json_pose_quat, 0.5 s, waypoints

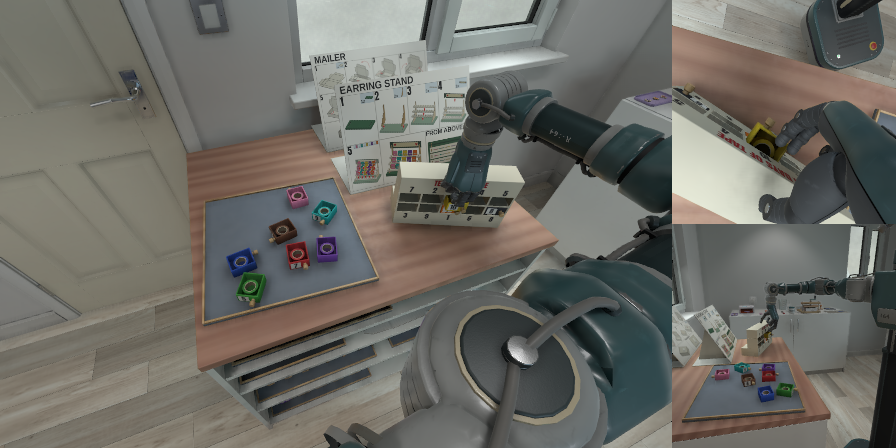R 225 -654 979, 38 -52 -77, -45 62 -64, 51, tips 15 14 124, 24 80 125, 6 80 125, -10 40 66, -21 39 60. Base. Head -50 48. Camera 101 -67 1421, 43 -51 -74, -77 -64 0
{"arm": {"position": [0.225, -0.654, 0.979], "rotation": [0.106, -0.291, 0.894, -0.323], "gripper": 0.051, "thumb": [0.015, 0.014, 0.124], "index": [0.024, 0.080, 0.125], "middle": [0.006, 0.080, 0.125], "ring": [-0.010, 0.040, 0.066], "little": [-0.021, 0.039, 0.060]}, "base": [0.000, 0.000, 0.000], "head": [-0.872, 0.833]}

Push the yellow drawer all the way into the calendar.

{"arm": {"position": [0.219, -0.646, 0.962], "rotation": [0.109, -0.290, 0.887, -0.342], "index": [0.024, 0.079, 0.125], "middle": [0.007, 0.080, 0.125], "ring": [-0.010, 0.040, 0.067], "little": [-0.021, 0.040, 0.060]}}
